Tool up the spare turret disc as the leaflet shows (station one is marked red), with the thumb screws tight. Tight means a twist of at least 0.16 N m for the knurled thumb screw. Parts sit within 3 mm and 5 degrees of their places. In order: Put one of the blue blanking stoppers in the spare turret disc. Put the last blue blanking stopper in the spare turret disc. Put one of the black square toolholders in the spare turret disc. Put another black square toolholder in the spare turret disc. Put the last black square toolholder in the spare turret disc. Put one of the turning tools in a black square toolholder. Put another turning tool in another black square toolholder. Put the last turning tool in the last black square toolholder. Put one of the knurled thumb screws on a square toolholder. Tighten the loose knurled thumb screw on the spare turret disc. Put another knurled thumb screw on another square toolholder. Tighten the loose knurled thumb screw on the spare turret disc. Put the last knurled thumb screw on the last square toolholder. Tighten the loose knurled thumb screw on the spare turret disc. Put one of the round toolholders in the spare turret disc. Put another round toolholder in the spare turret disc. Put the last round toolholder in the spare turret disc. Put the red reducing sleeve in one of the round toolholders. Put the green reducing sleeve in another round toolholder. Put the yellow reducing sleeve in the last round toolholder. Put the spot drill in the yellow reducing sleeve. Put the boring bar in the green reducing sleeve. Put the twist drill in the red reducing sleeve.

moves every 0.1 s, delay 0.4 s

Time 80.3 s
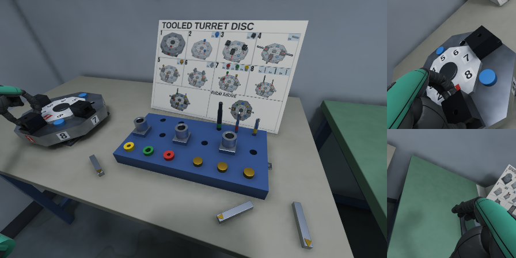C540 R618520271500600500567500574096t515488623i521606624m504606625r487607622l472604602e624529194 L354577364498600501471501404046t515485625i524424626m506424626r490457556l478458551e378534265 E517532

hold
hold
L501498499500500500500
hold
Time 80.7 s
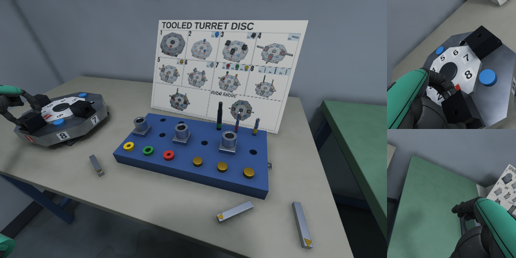C541 R618520271500600500567500574096t515488623i521606624m504606625r487607622l472604602e624529194 L354576364498600500471500404046t516485625i524424626m506424626r490457556l478458551e378534265 E517532

L501500499
L501502499
L501503499500500500500
L501505499
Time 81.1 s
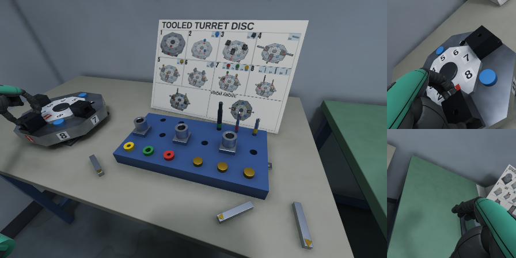C540 R618520271500600500567500574096t515488623i521606624m504606625r487607622l472604602e624529194 L354576364498600501471500404046t515485625i524424626m506424626r490457556l478458551e378534265 E517532

L500507499500501500500
L500497500500500500500
L500497500499500500500
hold
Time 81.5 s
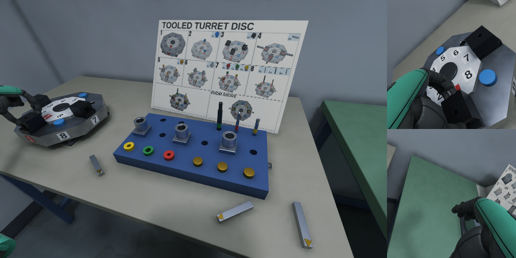C540 R618520271500600500567500574096t515488623i521606624m504606625r487607622l472604602e624529194 L354577364498600502471501404046t515485624i524424626m506424626r490457556l478458551e377534265 E517532

hold
hold
hold
hold
